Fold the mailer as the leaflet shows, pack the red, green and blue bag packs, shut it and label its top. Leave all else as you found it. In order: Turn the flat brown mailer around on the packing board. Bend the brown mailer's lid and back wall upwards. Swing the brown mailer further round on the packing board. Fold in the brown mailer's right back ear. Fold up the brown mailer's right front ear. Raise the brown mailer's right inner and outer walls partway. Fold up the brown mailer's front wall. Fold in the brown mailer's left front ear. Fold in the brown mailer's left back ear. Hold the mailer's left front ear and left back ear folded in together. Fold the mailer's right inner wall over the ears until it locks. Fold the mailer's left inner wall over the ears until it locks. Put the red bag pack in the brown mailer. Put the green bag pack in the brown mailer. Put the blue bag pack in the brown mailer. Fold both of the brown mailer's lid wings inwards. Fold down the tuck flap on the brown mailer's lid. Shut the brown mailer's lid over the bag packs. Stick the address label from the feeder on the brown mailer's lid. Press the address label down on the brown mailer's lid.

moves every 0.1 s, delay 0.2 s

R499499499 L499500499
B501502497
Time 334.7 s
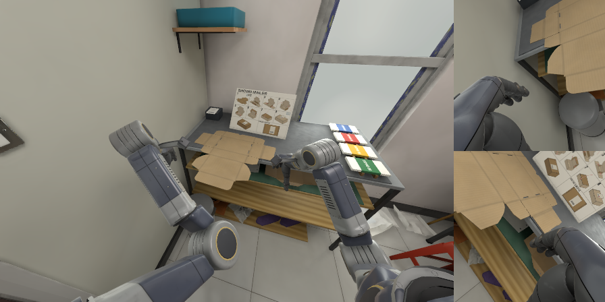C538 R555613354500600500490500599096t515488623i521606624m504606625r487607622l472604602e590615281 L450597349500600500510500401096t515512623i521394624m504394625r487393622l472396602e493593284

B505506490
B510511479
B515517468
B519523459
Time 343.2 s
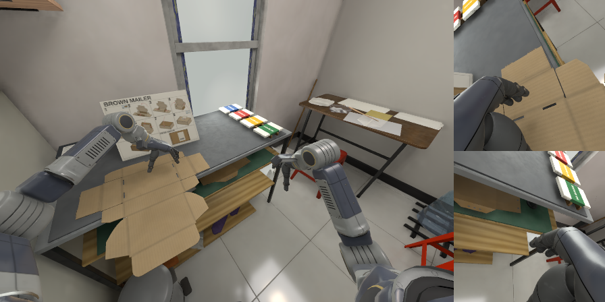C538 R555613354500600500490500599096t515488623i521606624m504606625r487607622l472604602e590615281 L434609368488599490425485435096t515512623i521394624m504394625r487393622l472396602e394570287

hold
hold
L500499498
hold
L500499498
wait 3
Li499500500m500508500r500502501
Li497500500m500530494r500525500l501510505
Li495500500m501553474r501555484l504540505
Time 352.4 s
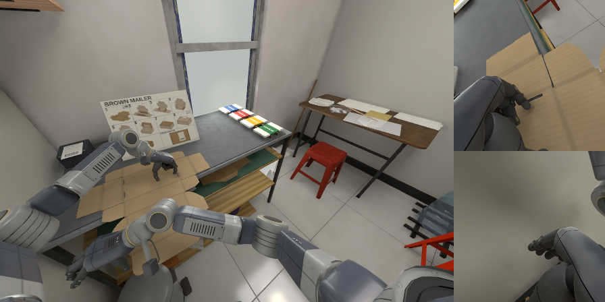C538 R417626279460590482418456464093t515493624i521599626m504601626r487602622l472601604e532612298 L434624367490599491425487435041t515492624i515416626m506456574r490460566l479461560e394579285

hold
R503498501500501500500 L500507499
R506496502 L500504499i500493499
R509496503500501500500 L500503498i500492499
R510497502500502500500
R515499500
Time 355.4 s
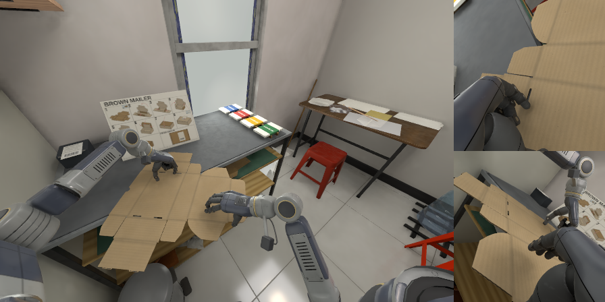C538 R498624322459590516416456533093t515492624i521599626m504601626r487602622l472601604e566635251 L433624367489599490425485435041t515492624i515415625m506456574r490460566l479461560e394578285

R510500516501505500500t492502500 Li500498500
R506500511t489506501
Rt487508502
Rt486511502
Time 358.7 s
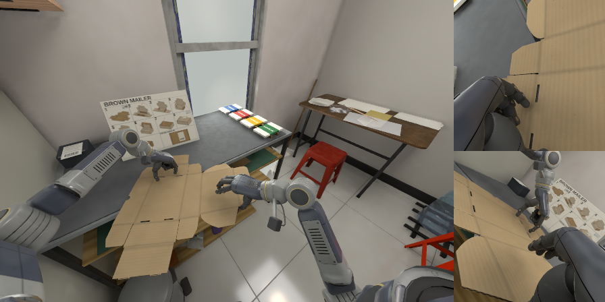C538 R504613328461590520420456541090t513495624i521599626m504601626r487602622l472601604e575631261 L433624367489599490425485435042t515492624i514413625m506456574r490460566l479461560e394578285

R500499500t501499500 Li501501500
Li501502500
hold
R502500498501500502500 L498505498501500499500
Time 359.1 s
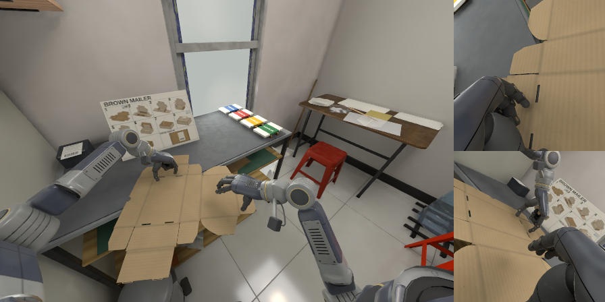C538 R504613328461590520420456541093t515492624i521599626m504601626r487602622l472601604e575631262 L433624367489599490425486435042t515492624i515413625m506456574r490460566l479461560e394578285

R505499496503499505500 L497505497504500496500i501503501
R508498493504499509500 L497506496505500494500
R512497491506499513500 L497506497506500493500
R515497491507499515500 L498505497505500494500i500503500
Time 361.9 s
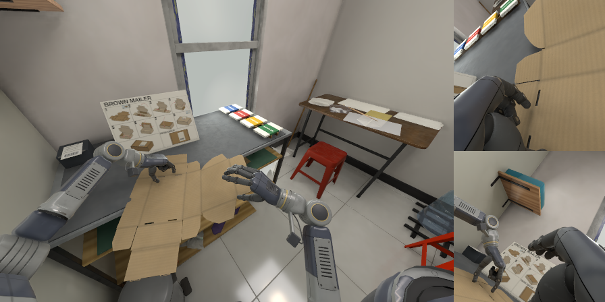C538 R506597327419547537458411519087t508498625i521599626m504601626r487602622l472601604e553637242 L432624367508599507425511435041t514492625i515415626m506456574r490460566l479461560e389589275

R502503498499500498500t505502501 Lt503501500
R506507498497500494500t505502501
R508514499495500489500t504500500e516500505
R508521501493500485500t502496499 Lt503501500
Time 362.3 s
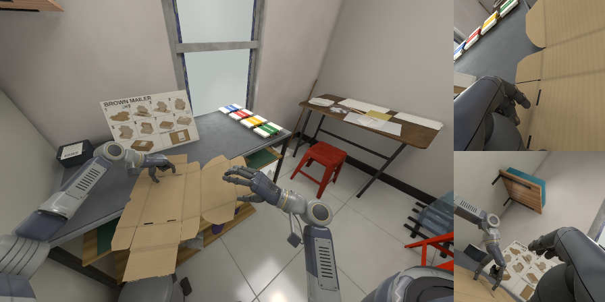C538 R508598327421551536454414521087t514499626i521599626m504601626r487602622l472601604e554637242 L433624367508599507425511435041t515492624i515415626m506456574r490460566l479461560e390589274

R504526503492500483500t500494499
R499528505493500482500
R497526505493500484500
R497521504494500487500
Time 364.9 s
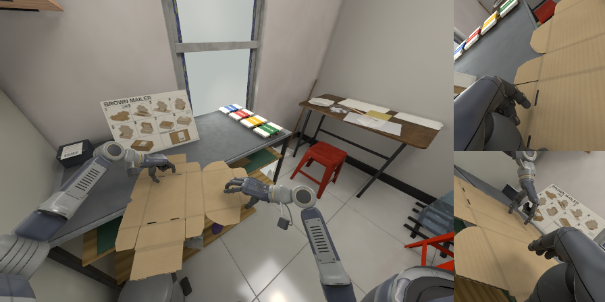C538 R512624341450583523425445536093t516492624i521599626m504601626r487602622l472601604e576631257 L432624367508599507425511435040t516491624i515415626m506456574r490460566l479461560e390589274

R505495539501503500500
R504496533
R502497519t499501500 Lt501501500
hold
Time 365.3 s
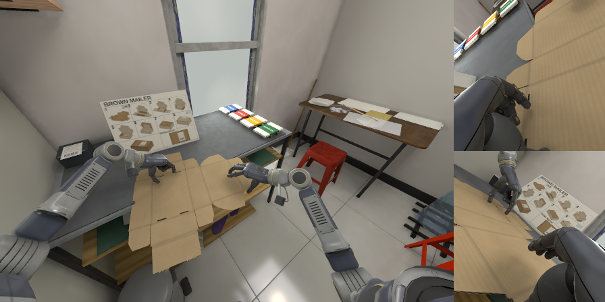C538 R515622358451583525426445538093t515492624i521599626m504601626r487602622l472601604e583624271 L433624367508599507425511435040t517491624i515415626m506456574r490460566l479461560e390589274

hold
hold
hold
hold
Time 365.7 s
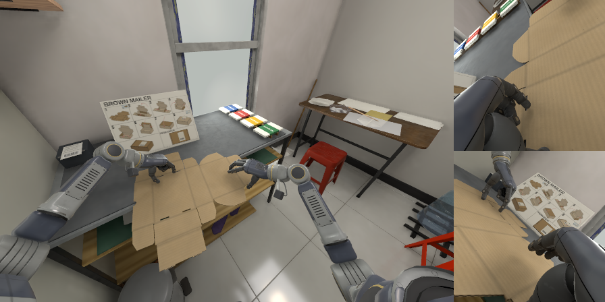C538 R515622359451583526426444538093t515493624i521599626m504601626r487602622l472601604e584624272 L433624366508599507425511435040t517491624i515415626m506456574r490460566l479461560e390590274

hold
R500501499
hold
Lt501502501
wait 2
R501500505500501500500
R501500513 Lt501503500
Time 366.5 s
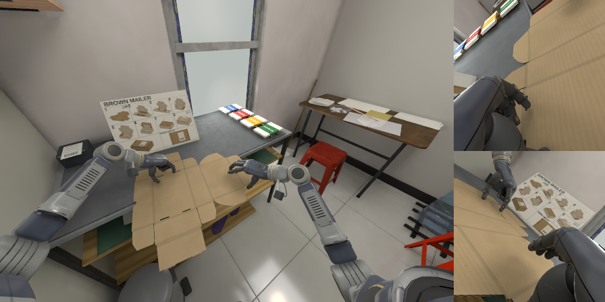C538 R515622359451583526426444538093t515493624i521599626m504601626r487602622l472601604e583624272 L433624367509599507425511435040t517491625i515415626m506456574r490460566l479461560e389589274

R501500525500501500500
R500499536500502500500e503483529
R498499541500502500500e500480533
R496499542501502500500e494480533
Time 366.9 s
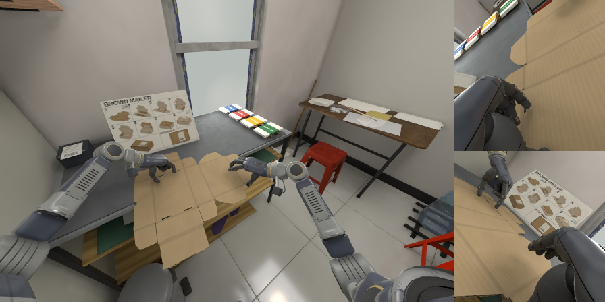C538 R515623368451583526427444539093t515492624i521599626m504601626r487602622l472601604e584619280 L433624367508599507425511435041t517492625i515415626m506456574r490460566l479461560e389589274

R494499541501503500500e489481532
R493499540501503500500e486481531
R491500537500503500500e484481528
R491499532e483482525 Lt502501500
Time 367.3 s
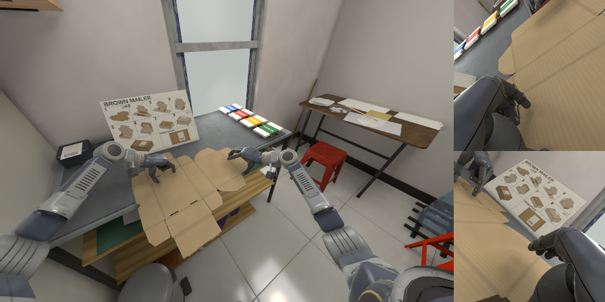C538 R514622386452583528428444542093t515492624i521599626m504601626r487602622l472601604e580611294 L433624366508599507425511435042t516492625i515415626m506456574r490460566l479461560e389589274

R493499523501501500500e486485519
R495499515501501500500
R498499508
hold
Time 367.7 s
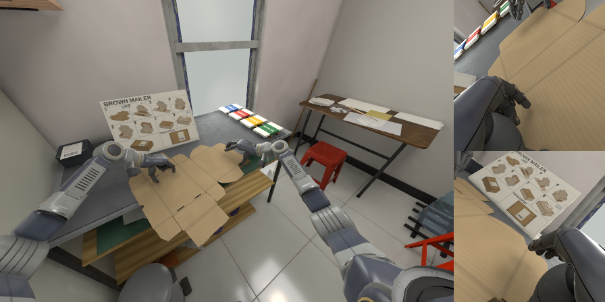C538 R510622399452583529429444543093t515492624i521599626m504601626r487602622l472601604e575604302 L433624366508599507425511435042t517493624i515415626m506456574r490460566l479461560e390589274

R500499499
Lt502500500
hold
hold
hold
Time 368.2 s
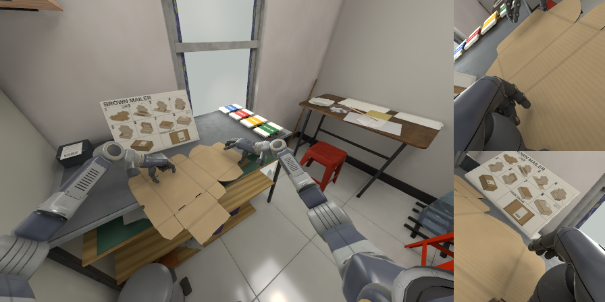C538 R510622400452583529429444543093t515492624i521599626m504601626r487602622l472601604e574604303 L432624366508599507425511435042t516492624i515415626m506456574r490460566l479461560e390589274

hold
Lt502500500
Lt502499500
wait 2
R510499491i500500499m500496499r500495500l500496502 L501505499500499500500
R519499481499501501500t500501500i500500499 L501506500499498501500t502499500
R525502475496504504500m500496500r500495500 L501507499499497501500
R524504473493507507500m500495500r500495500l500497501 L501507499499497501500
R518505477491509510500m500495500r500495500 L500508499498497501500t502498501
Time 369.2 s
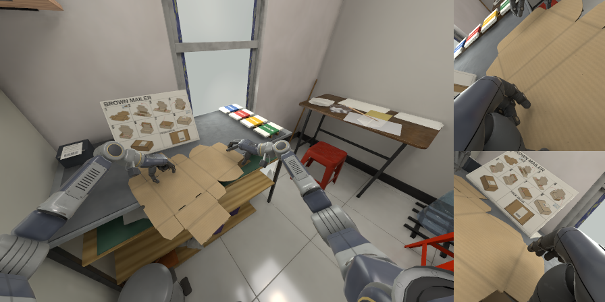C538 R515622395452583529431444545089t515493624i521596627m504597625r488597622l472598606e580609296 L432625367507600506426509433042t517493624i515415626m506456574r490460566l479461560e390589274

R512506483489510512500i500506498m500495500r500495500 L500508500498497501500t502498501
R508506487489510512500i500509498m500495500r500495500l501494503 L500508499
R507506488489510512500m500495500r500495500l501487503 Lt503497501
R507506488489510512500m500495500r500495500l501489502e501512480
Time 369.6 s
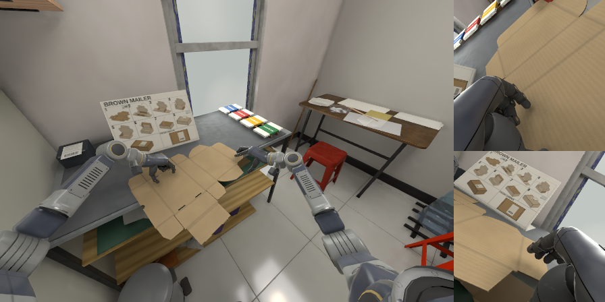C538 R522624386443578525447442562085t515493624i520596627m504592625r488591622l472595607e582618284 L432625367504600503429505430042t516492624i515415626m506456574r490460566l479461560e390587276

R507506489489510511500m500495500r500495500l500494500
R506506489489511511500m500495500r500495500l500497500 Lt502497500
R506506488489511512500m500495500r500495500l500495500
R506506488489510512500m500495500r500495500l500495500
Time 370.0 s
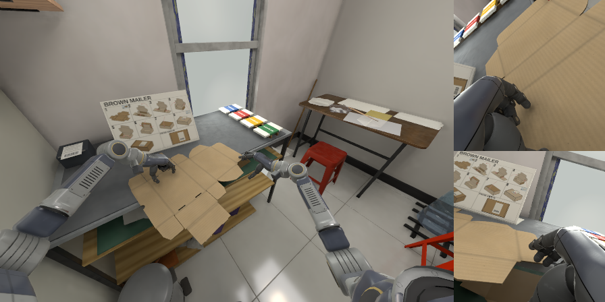C538 R525627381433571522469446578085t515493624i521602625m504585625r488585622l473583609e581624275 L432625367503600503429505430041t516492624i515415626m506456574r490460566l479461560e390587276

R506506488489510512500m500495500r500495500l500496500
R506506488489510511500m500495500r500495500l500496500
R506506488489510511500m500495500r500495500l500495500
R506506488489511512500m500495500r500495500
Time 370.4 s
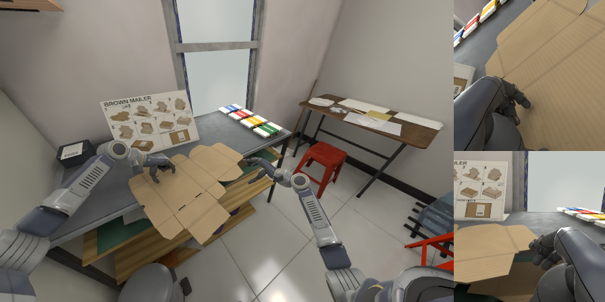C538 R527629376425561523492456589082t515493624i521602625m504579625r488579622l473577609e577629265 L432625367503600503429505430041t516492624i515415626m506456574r490460566l479461560e390587276

R506506488489511512500m500495500r500495500l500495500
R506506488489510512500m500495500r500495500l500495500
R506507487489510511500m500495500r500495500l500495500
R504507487489510511500m500495500r500495500l500495500
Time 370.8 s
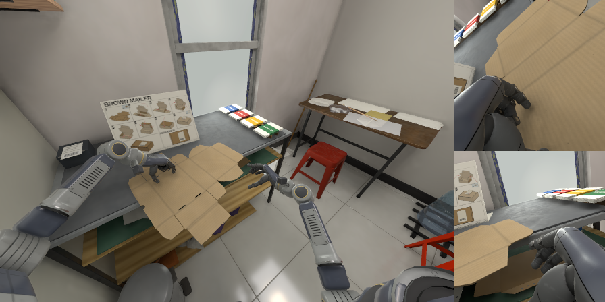C538 R530631371418551527513472595079t515493624i521602625m504573625r488572622l473571609e570634256 L432625367503600503429505430041t516492624i515415626m506456574r490460566l479461560e390587276

R501506487489510512500m500495500r500495500l500495500
R491506486490510511500m500495500r500495500l500495500
R481507486491508509500m500495500r500495500l500495500
R473505489495505505500m500495500r500495500l500495500
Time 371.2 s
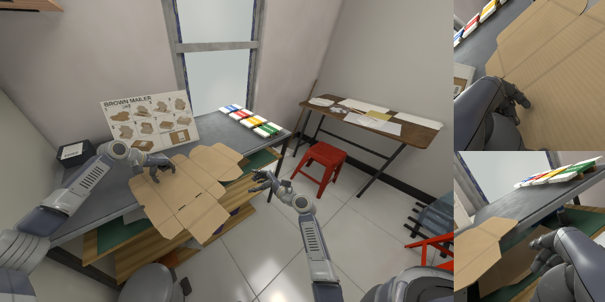C538 R531634365415541532532492594076t515493624i521602625m504566625r488566622l472565609e560636247 L432625367503600503429505430041t516492624i515415626m506456574r490460566l479461560e390587276

R473503492m500495500r500495500l500495500
R483501496500500500500m500495500r500495500l500495500 L501508499t503497501
Rm500495500r500495500l500495500 Lt502497501
Rm500495500r500495500l500495500
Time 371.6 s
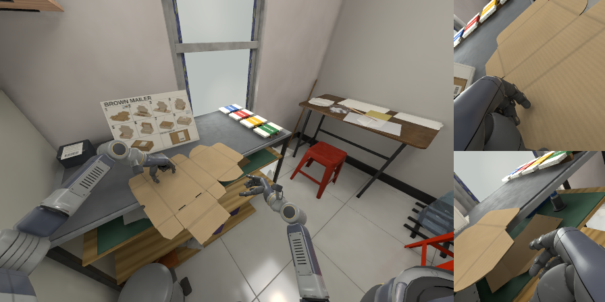C538 R520636361414538535538500592073t515493624i521602625m504560625r488560622l472558609e554637243 L432625367503600503429505430041t516491624i515415626m506456574r490460566l479461560e390587276

Rm500495500r500495500
Rm500495500r500495500
Rt500505501i501500500m500500499r499513501l499513501 Lt502496500
R500500500t500517502i500494502m500498498r500521500l500523500
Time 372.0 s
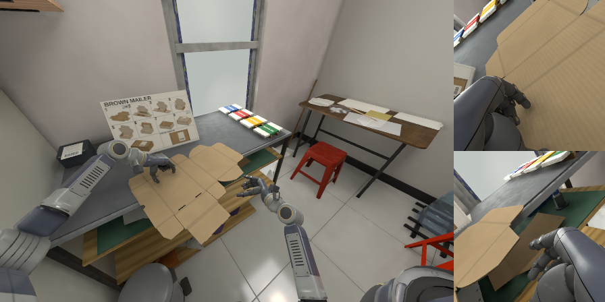C538 R520636361414538535538500593070t515493624i521602625m504554625r488554622l472553609e554637243 L432625367503600503429505430041t516492624i515415626m506456574r490460566l479461560e390587276

R500501501t500505500i500497500m500498500r500496499l501500500
Rt500501499r500493499l501491499
Rt500498499r500493499l501492499
Rt500502499i500504498r501494499l501493499
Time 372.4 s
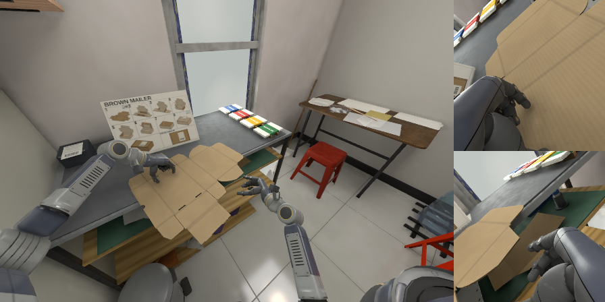C538 R520636361414538535538500593057t515502625i521595627m504551625r487558622l472560610e554637243 L432625367503600503429504430041t516492624i515415626m506456574r490460566l479461560e390587276

Rt500505500
Rt500506500i500506498
Rt500507500i501509498r500497500
Rt500508500
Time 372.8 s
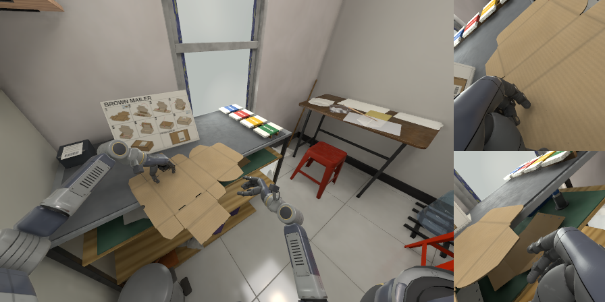C538 R520636361414538535538500593053t515504624i520595627m504551625r488553621l472554609e554637243 L432625367503600503429504430041t516492624i515415626m506456574r490460566l479461560e390587276

Rt500509500
Rt500510500
Rt500509500
Rt500508500
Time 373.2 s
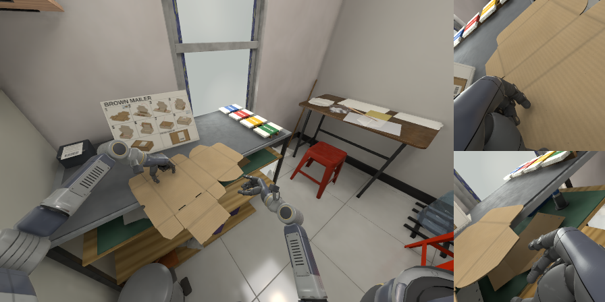C538 R520636361414538535538500593047t515514624i521602626m504551625r488551621l472553609e554637243 L432625367503600503429504430041t516492624i515415626m506456574r490460566l479461560e390587276

Rt500507500
Rt500507500
Rt500506500 Lt502496501
R499500501t500506500
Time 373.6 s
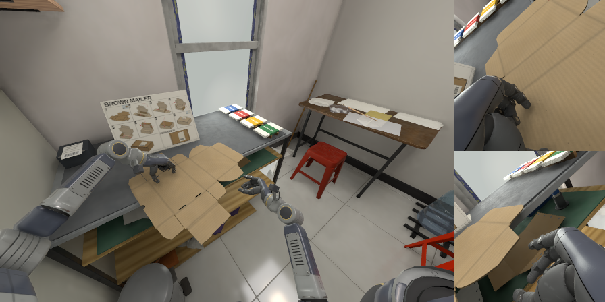C538 R520636361414538535538500593037t515524624i521602626m504551625r488551621l472553609e554637243 L432625367503600503429504430041t516492624i515415626m506456574r490460566l479461560e390587276

R493499507t500506500
R485499514t500505500
R478499520t500505500
R474498524t500505500 Lt502496500
